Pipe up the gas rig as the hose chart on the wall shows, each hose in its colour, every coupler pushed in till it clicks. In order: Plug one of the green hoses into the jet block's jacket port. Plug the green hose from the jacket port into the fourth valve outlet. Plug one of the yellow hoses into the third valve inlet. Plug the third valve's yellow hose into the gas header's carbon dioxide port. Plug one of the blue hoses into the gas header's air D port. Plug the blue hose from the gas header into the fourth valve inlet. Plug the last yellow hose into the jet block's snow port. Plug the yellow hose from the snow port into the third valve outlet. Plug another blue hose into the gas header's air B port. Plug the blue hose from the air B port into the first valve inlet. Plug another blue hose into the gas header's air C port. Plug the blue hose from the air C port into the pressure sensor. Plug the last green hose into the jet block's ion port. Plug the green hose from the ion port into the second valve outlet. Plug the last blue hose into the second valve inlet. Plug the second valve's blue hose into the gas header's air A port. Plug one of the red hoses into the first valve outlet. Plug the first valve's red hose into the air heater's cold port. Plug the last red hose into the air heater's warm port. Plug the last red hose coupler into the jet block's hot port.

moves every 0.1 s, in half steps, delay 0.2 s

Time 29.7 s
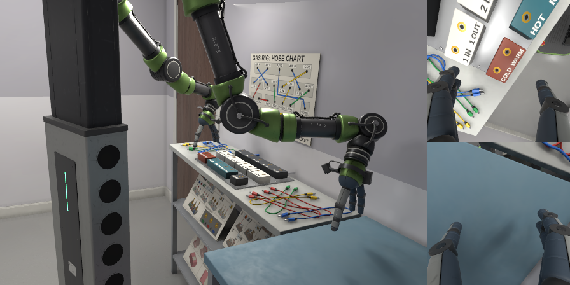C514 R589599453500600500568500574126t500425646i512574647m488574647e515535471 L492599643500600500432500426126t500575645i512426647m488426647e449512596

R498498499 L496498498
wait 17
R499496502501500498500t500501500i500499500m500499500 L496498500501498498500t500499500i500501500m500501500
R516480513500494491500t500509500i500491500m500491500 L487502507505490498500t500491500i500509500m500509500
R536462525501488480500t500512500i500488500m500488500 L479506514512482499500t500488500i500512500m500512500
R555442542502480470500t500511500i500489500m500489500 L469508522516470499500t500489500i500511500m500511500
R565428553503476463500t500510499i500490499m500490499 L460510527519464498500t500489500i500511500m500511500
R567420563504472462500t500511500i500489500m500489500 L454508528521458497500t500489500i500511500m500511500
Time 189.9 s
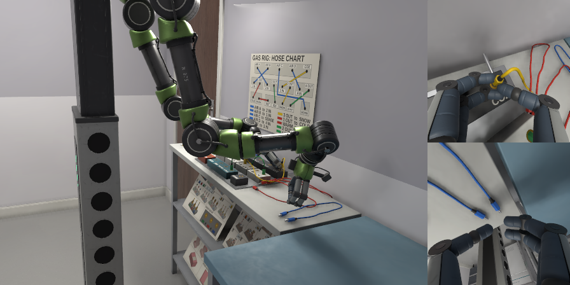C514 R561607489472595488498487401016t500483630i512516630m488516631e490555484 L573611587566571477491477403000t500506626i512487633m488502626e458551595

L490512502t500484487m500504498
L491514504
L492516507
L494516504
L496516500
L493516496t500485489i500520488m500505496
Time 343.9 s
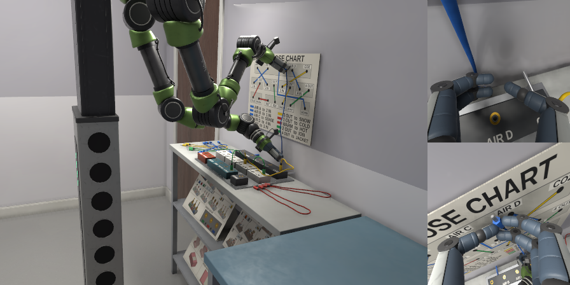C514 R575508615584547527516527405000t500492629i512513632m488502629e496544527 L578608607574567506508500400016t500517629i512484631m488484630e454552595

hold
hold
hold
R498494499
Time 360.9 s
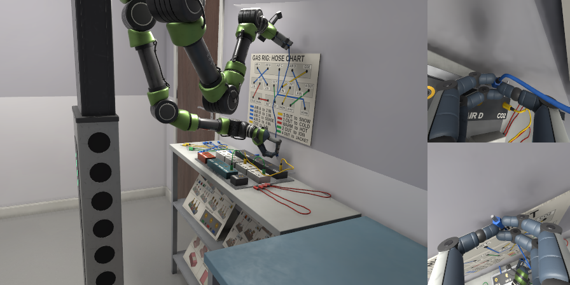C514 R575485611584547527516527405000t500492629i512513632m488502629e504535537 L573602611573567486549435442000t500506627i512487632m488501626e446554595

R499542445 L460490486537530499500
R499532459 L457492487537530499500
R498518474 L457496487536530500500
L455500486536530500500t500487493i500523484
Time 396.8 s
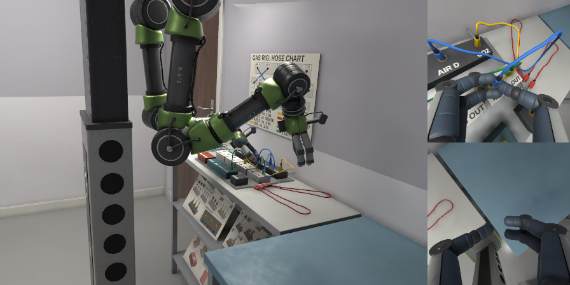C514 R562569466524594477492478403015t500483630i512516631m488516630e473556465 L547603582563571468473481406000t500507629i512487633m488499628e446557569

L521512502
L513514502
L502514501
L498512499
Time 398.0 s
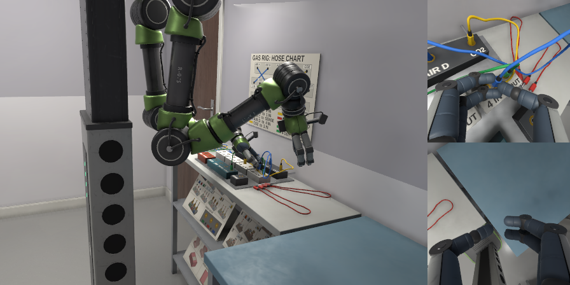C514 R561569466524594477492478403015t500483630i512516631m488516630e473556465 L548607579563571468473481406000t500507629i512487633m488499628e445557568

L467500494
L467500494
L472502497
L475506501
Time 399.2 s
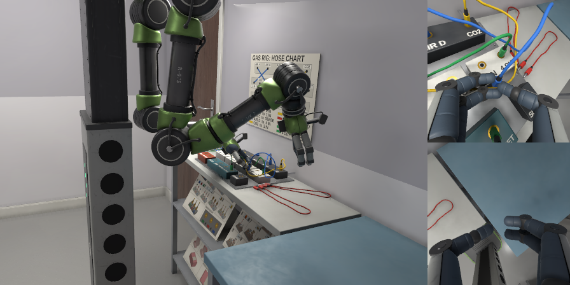C514 R562569466524594477492478403015t500483630i512516631m488516630e473556465 L537608579563571468473481406000t500507629i512487633m488499628e438557564

L501470512
L504476518
L506480523
L507482526
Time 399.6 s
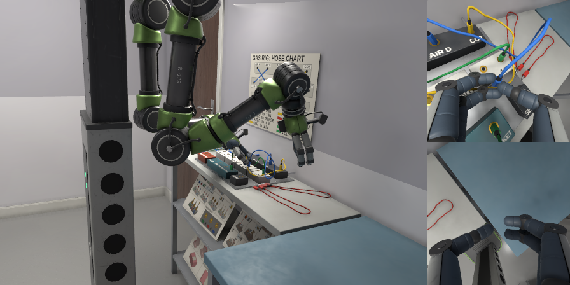C514 R561569466524594477492478403015t500483630i512516631m488516630e473556465 L538604580563571468473481406000t500507629i512487633m488499628e438557564

L509486527
L511490526
L509494518
hold
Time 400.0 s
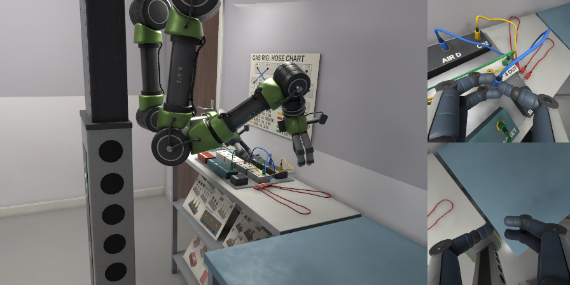C514 R562569466524594477492478403015t500483630i512516631m488516630e473556465 L539601584563571468473481406000t500507629i512487633m488499628e441557566

L501500503
hold
hold
hold
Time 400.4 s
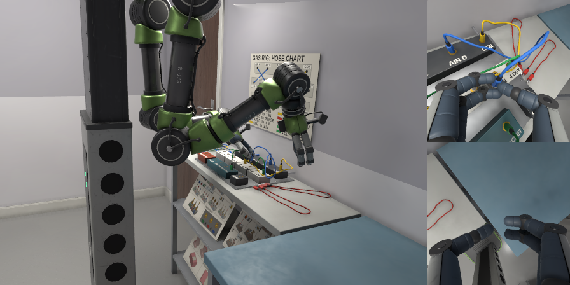C514 R562569466524594477492478403015t500483630i512516631m488516630e473556465 L540601586563571467472481406000t500507629i512487633m488499628e443557567

L509502491
L520506483
L529510474
L532510472
L532510472
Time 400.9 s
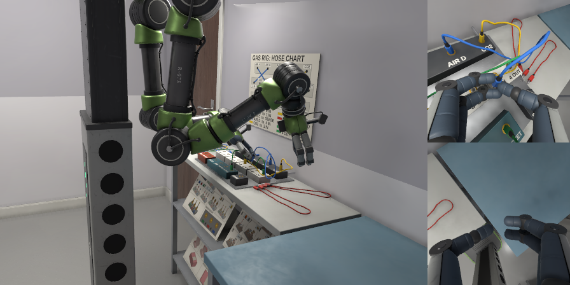C514 R561569466524594477492478403015t500483630i512516631m488516630e473556465 L542601585563571468473481406000t500507629i512487633m488499628e443557568

L532510473
L530512481
L528516489
L518516496
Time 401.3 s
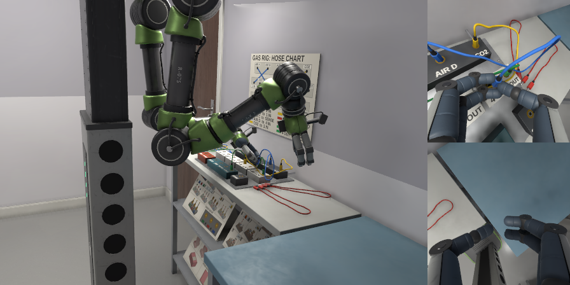C514 R562569466524594477492478403015t500483630i512516631m488516630e473556465 L547603581563571468472481406000t500507629i512487633m488499628e446557568

L510514498
L500512500
L496512498
L490508497
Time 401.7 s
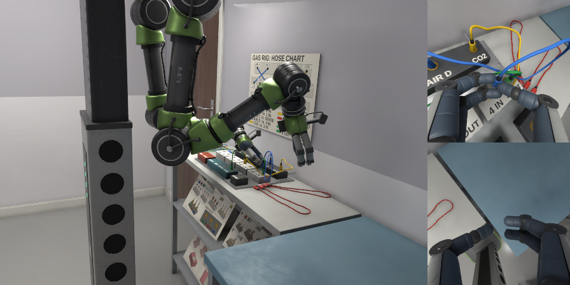C514 R562569466524594477492478403015t500483630i512516631m488516630e473556465 L551606580563571467472481406000t500507629i512487633m488499628e448557570

L483504494
L478500491
L474500489
L474500489t500490493i500514493m500503498
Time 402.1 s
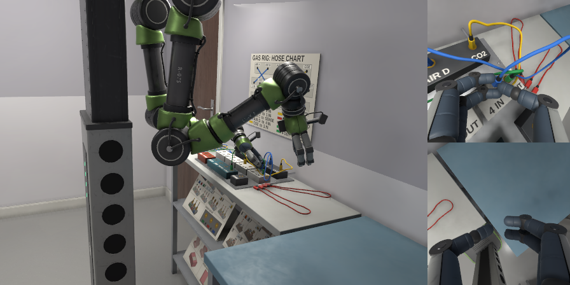C514 R561569466524594477492478403015t500483630i512516631m488516630e473556465 L550607579563571467472481406000t500506629i512487633m488499628e448557570

L475500492t500492495i500512494m500502499
L475500492t500491494i500513493
L477500493
L475500492t500492495i500512494
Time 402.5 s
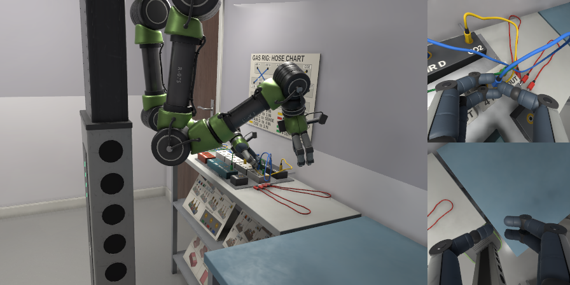C514 R561569466524594477492478403015t500483630i512516631m488516630e473556465 L546607578563571468473481406000t500506629i512487633m488499628e443557567

L477500493t500491494i500513493
L483500494t500489492i500514492m500504497
Lt500488491i500516491m500505497
Lt500486489i500517490m500506496
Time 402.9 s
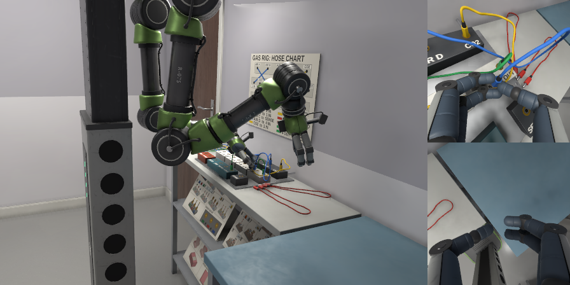C514 R562569466524594477492478403015t500483630i512516631m488516630e473556465 L543607577563571468472481406000t500506629i512487633m488499628e441557565

Lt500487490
Lt500490493i500515492m500503498
Li500514493
Lt500491494i500513493m500501499
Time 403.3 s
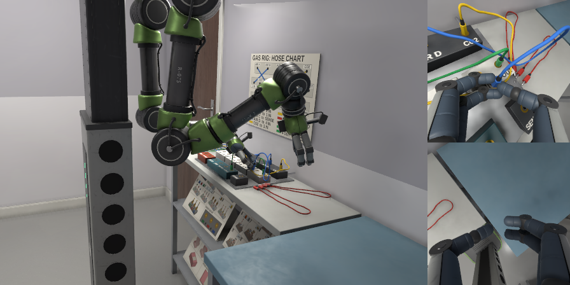C514 R562569466524594477492478403015t500483630i512516631m488516630e473556465 L542608576563571468472481406000t500506628i512487633m488500627e440557565

Lt500492495
Li500512494
Lm500501499
hold
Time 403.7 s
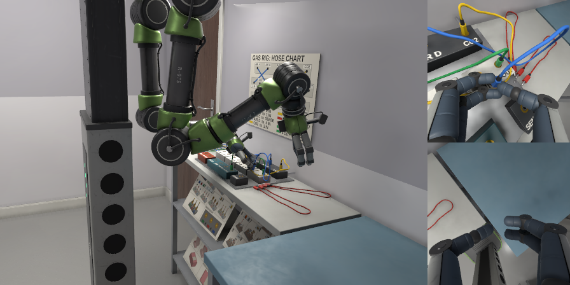C514 R561569466524594477492478403015t500483630i512516631m488516630e473556465 L542608576563571468472481406000t500506628i512487633m488499628e440557565

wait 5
L500500500
L504500502
L505500503
L507500504t500491494i500513493m500502499
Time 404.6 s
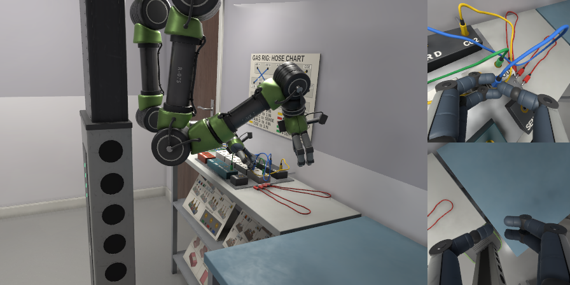C514 R562569466524594477492478403015t500483630i512516631m488516630e473556465 L542608576563571468472481406000t500506628i512487633m488499628e440557565

L509500505t500492495i500512494
L509500505
L509500505
L509500505
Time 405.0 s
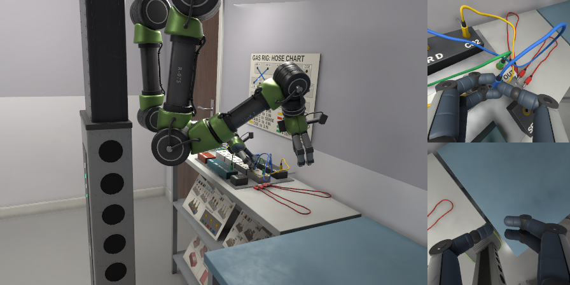C514 R562569466524594477492478403015t500483630i512516631m488516630e473556465 L543608577563571468472481406000t500506628i512487633m488499628e441557566

L510498503t500491494i500513493
L510498503
L510498503t500492495
L509498505i500512494
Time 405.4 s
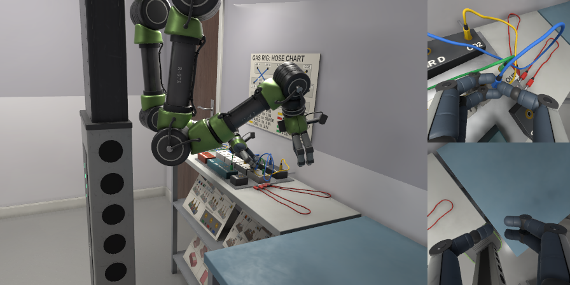C514 R562569466524594477492478403015t500483630i512516631m488516630e473556465 L545608578563571468473481406000t500506628i512487633m488499628e443557567

L506494505
L503490504
L500486504
L497486505
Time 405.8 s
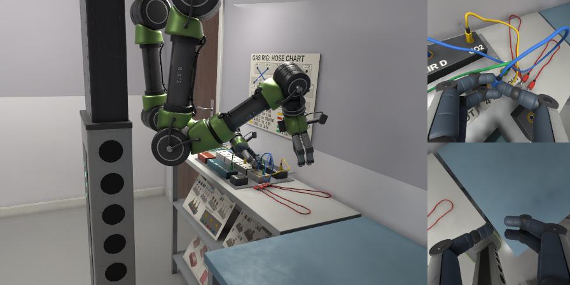C514 R562569466524594477492478403015t500483630i512516631m488516630e473556465 L547607579563571467472481406000t500506628i512487633m488499628e445557568

L492484512
L484482519
L477480522
L474480525
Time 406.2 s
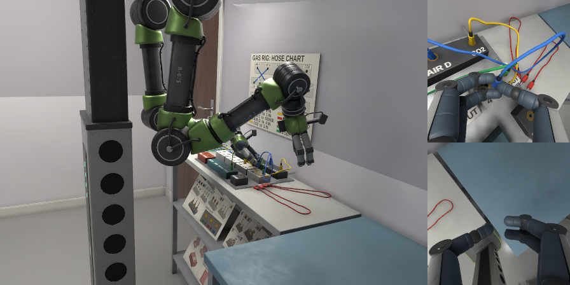C514 R561569466524594477492478403015t500483630i512516631m488516630e473556465 L546605580563571468472481406000t500506628i512487633m488499628e445557568

L477482522
L480486521
L482492518
L483494516
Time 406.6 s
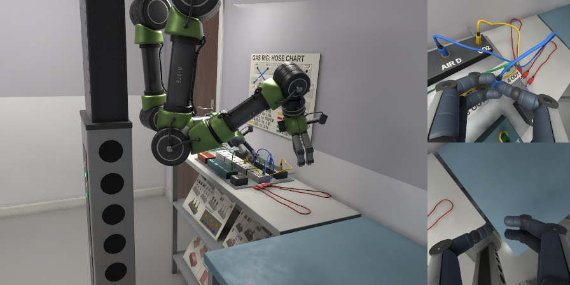C514 R561569466524594477492478403015t500483630i512516631m488516630e473556465 L542602584563571467472481406000t500506628i512487633m488499628e443557567

hold
hold
hold
L497498501
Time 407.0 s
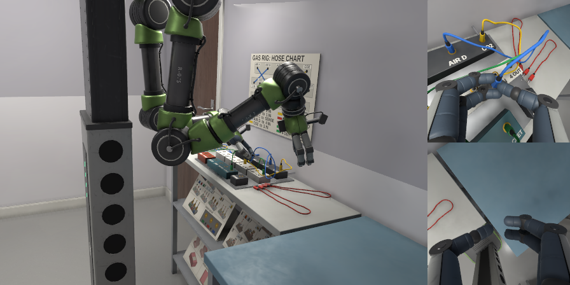C514 R561569466524594477492478403015t500483630i512516631m488516630e473556465 L541601586563571467472481406000t500506628i512487633m488499628e443557567

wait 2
L507502490
L517506480
L525508472
L529510470
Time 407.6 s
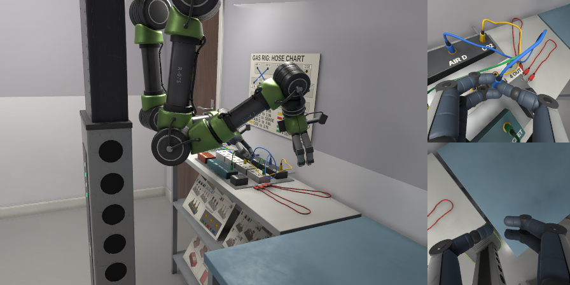C514 R561569466524594477492478403015t500483630i512516631m488516630e473556465 L542602585563571468473481406000t500506628i512487633m488499628e443557567

L529510470
L528510472
L523508478
L518508487
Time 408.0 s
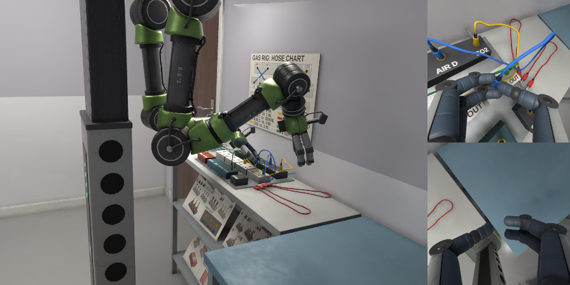C514 R562569466524594477492478403015t500483630i512516631m488516630e473556465 L547603580563571468472481406000t500506628i512487633m488499628e445557568

L512510490
L511510492
L507510495
L504510497
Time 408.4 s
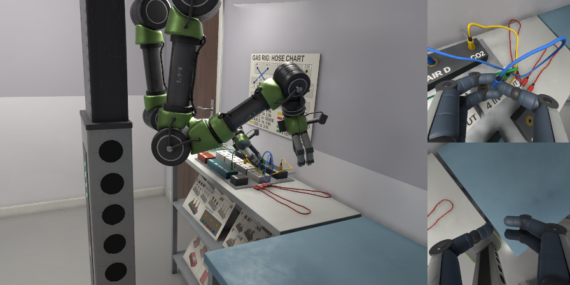C514 R561569466524594477492478403015t500483630i512516631m488516630e473556465 L549605579563571468472481406000t500506628i512487633m488499628e446557569

L501510498
L496508498
L488506496
L479502494
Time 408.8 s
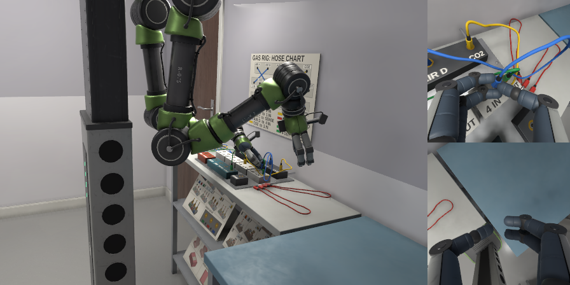C514 R561569466524594477492478403015t500483630i512516631m488516630e473556465 L550607578563571467472481406000t500506628i512487633m488499628e447557569

L472500493
L469500491
L470500489
L471500490
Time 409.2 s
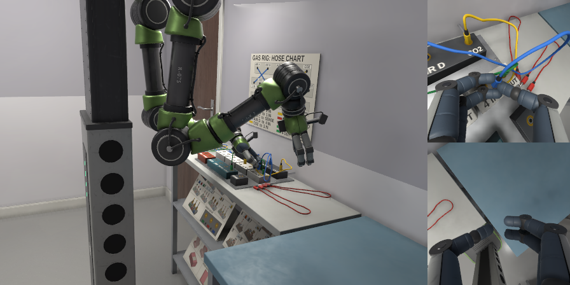C514 R561569466524594477492478403015t500483630i512516631m488516630e473556465 L547607577563571468473481406000t500506628i512487633m488499628e444557567

L471498490
L473498491
L477500493
L480504494
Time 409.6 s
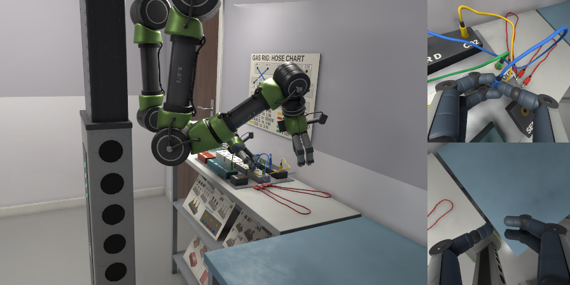C514 R561569466524594477492478403015t500483630i512516631m488516630e473556465 L543607576563571468473481406000t500506628i512487633m488499628e441557565

L484506496
L486506497
L484504496
L480502494
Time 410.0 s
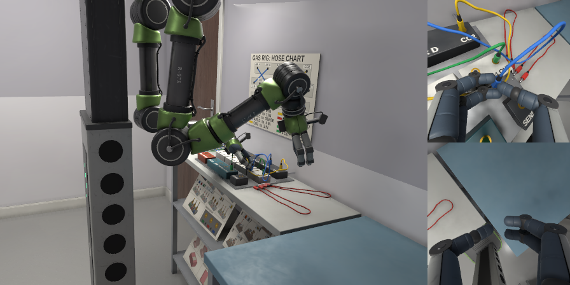C514 R561569466524594477492478403015t500483630i512516631m488516630e473556465 L540608575563571468472481406000t500506628i512487633m488499628e438557564

L477500493
L478500491
L478500491
L479500492
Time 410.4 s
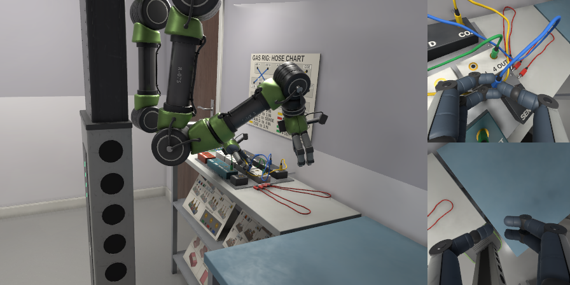C514 R562569466524594477492478403015t500483630i512516631m488516630e473556465 L536609574563571468472481406000t500506628i512487633m488499628e435557562

L485500495
hold
L495500497
hold
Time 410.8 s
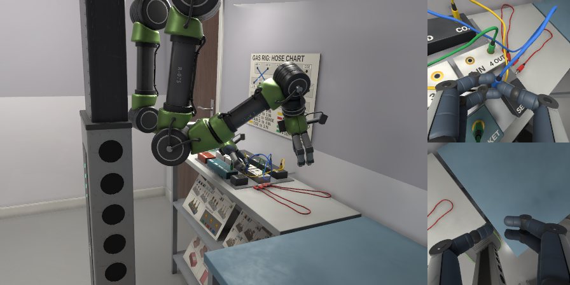C514 R561569466524594477492478403015t500483630i512516631m488516630e473556465 L534609573563571468473481406000t500506628i512487633m488499628e434557561

hold
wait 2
L502498501
L505498503
L510498503
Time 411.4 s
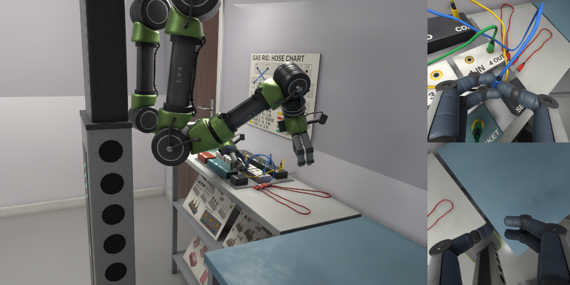C514 R562569466524594477492478403015t500483630i512516631m488516630e473556465 L534609573563571467472481406000t500506628i512487633m488499628e433557560

L512498504
L512498504
L512498504
L512498504
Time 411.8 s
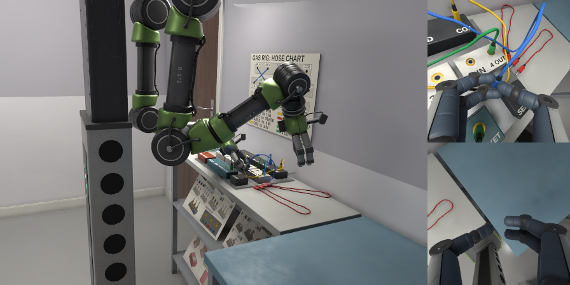C514 R562569466524594477492478403015t500483630i512516631m488516630e473556465 L535609574563571467472481406000t500506628i512487633m488499628e435557561

L512498504
L512496504
L510494503
L510492503
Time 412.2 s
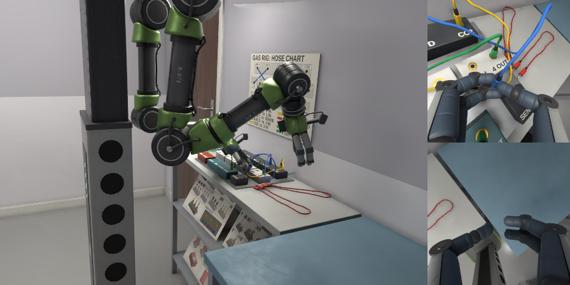C514 R562569466524594477492478403015t500483630i512516631m488516630e473556465 L538609574563571467472481406000t500506628i512487633m488499628e437557563

L508490502
L510492503
L510496503
L510498503
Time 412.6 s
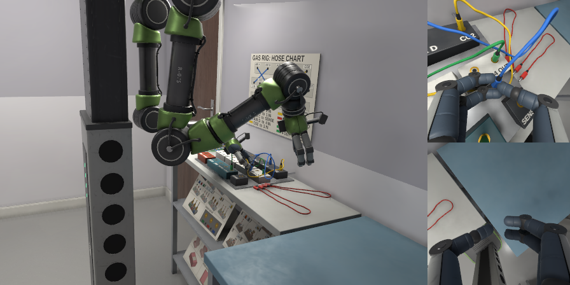C514 R562569466524594477492478403015t500483630i512516631m488516630e473556465 L540608575563571468473481406000t500506628i512487633m488499628e438557564

L510498503
L510498503
L511498505
L511500505
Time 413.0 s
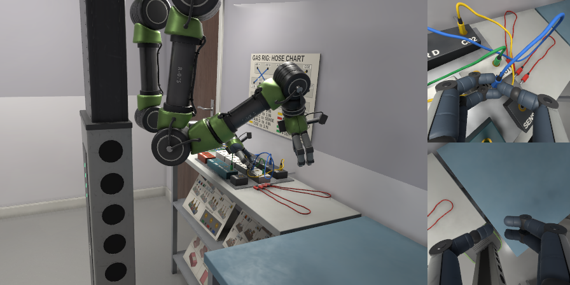C514 R562569466524594477492478403015t500483630i512516631m488516630e473556465 L542607575563571468473481406000t500506628i512487633m488499628e440557565

L511500505
L510500503
L510498503
L509498505
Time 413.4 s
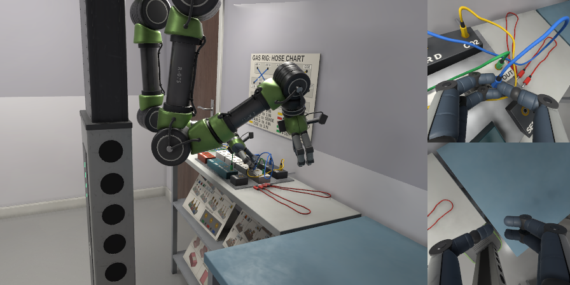C514 R561569466524594477492478403015t500483630i512516631m488516630e473556465 L543607576563571467472481406000t500506628i512487633m488499628e441557566

L509496505
L506494505
L504490506
L501486507
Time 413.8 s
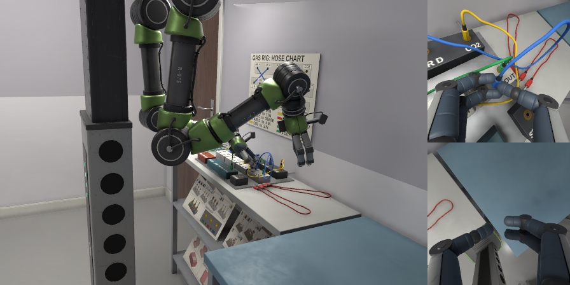C514 R561569466524594477492478403015t500483630i512516631m488516630e473556465 L545607577563571467472481406000t500506628i512487633m488499628e443557567

L499484511
L493482514
L486480520
L479480523
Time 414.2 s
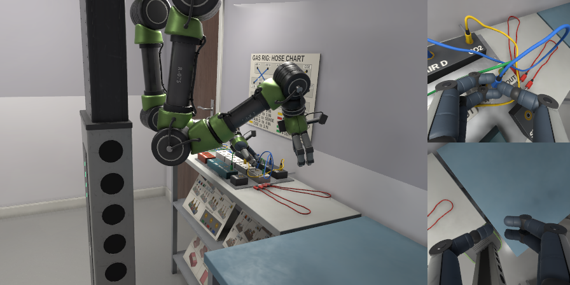C514 R561569466524594477492478403015t500483630i512516631m488516630e473556465 L546605579563571468472481406000t500506628i512487633m488499628e444557567

L477480527
L479484523
L483488520
L483492516
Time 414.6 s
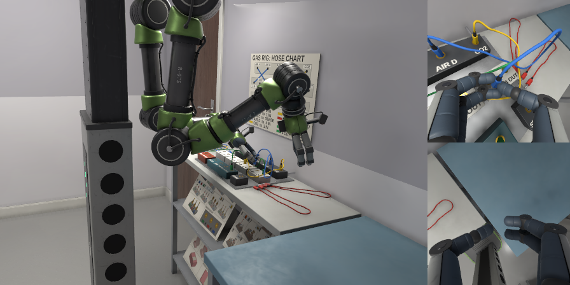C514 R561569466524594477492478403015t500483630i512516631m488516630e473556465 L543602582563571467472481406000t500506628i512487633m488499628e443557567

L486494515
L488496510
hold
hold
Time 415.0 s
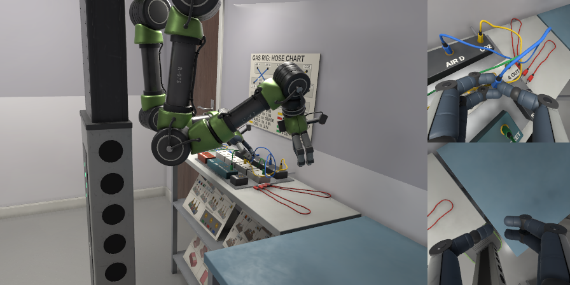C514 R561569466524594477492478403015t500483630i512516631m488516630e473556465 L541601585563571468473481406000t500506628i512487633m488499628e443557567

hold
hold
L511502497497500496500
L524506492495500493500
L535512489495502488500
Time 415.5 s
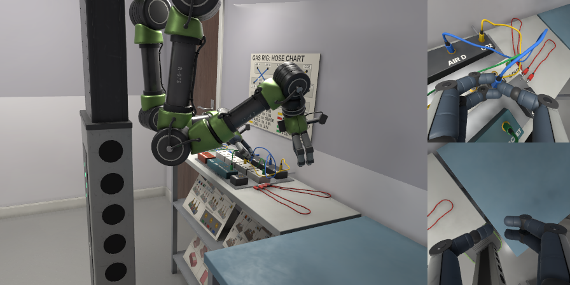C514 R561569466524594477492478403015t500483630i512516631m488516630e473556465 L541601586563571467472481406000t500506628i512487633m488499628e443557567

L533518488494502486500
L526522489494500486500
L516522490495500488500
L508518493
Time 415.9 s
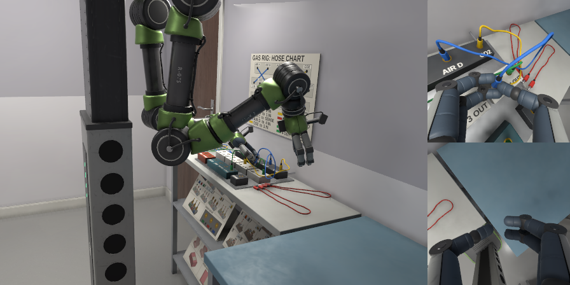C514 R562569466524594477492478403015t500483630i512516631m488516630e473556465 L546604584567565464470480407000t500506628i512487633m488499628e446557569

L505516496
L502514496
L502512496
L499508497
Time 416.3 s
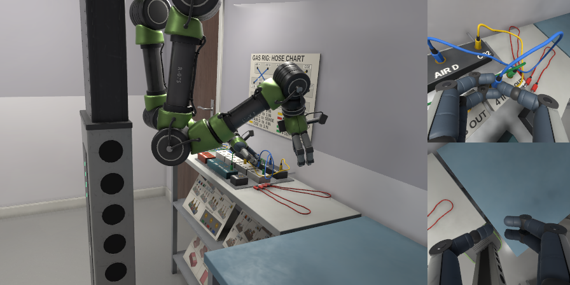C514 R561569466524594477492478403015t500483630i512516631m488516630e473556465 L548606583569562464470479407000t500506628i512487633m488499628e446557570

L496506498
L493506501
L490506502
Lt500491494i500513493
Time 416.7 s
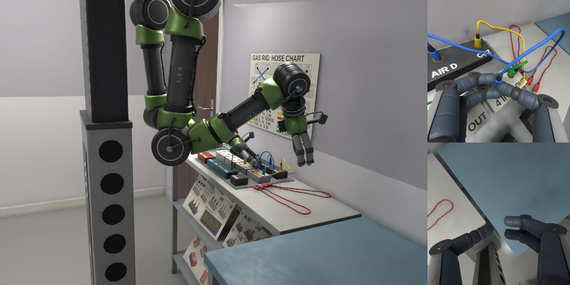C514 R562569466524594477492478403015t500483630i512516631m488516630e473556465 L548608583569562464470479407000t500506628i512487633m488499628e447557570

Lt500489493i500514492m500504498
L495502502t500488491i500516491m500505497
Lt500486489i500517490m500506496
Lt500484488i500519489m500507495
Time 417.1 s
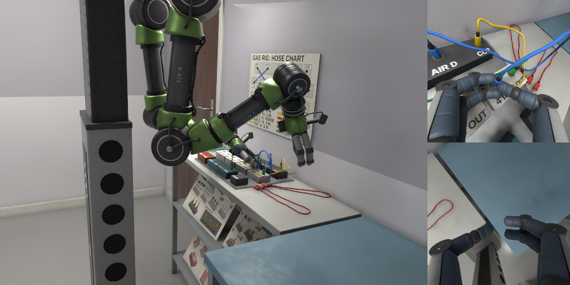C514 R562569466524594477492478403015t500483630i512516631m488516630e473556465 L547608583569562464470479407000t500506628i512487633m488500628e446557570

Lt500483486i500520488m500508494
hold
hold
L495500502506500514500
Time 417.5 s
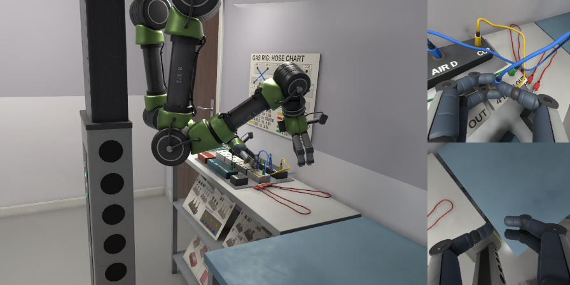C514 R562569466524594477492478403015t500483630i512516631m488516630e473556465 L547608583569562464470479407000t500506628i512486633m488501627e446557570

L492500503512500524500
L493500501512500524500
L493500501
L495500502
